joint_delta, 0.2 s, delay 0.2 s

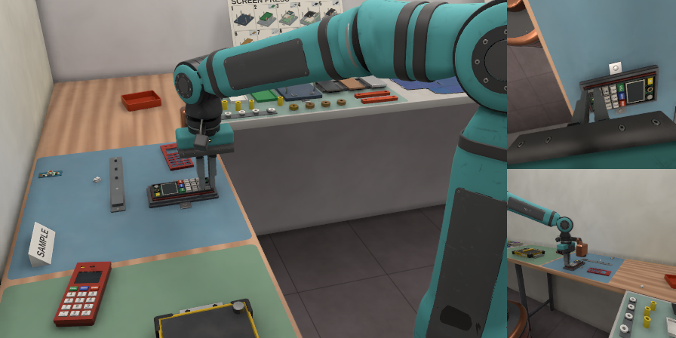R joints 32 -3 115 0 69 33, 521 -284 854, 0 0 -100, 90 43 0, 9. Camera 267 543 1372, 16 -86 -49, -98 -18 0

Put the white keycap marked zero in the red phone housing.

R500500498500503500514
